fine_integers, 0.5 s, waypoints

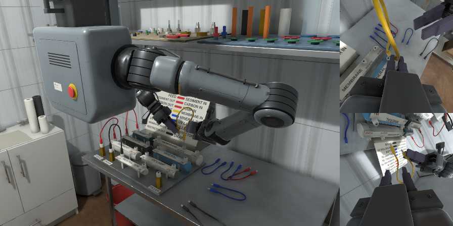R 417 -102 1122, 51 77 -37, -70 63 35, 33. L 423 2 1087, 27 -64 -72, -90 -43 4, 12. Base. Camera -456 -777 1615, 69 64 -35, 67 -74 -3
41730,-10199,112191,-6118,19667,8816,3271,42275,163,108707,21803,-13560,8556,1208,0,0,0

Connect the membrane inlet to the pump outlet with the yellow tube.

42641,-10758,111380,1552,24183,13078,3643,42496,-96,111514,22942,-14422,7408,44,0,39,1
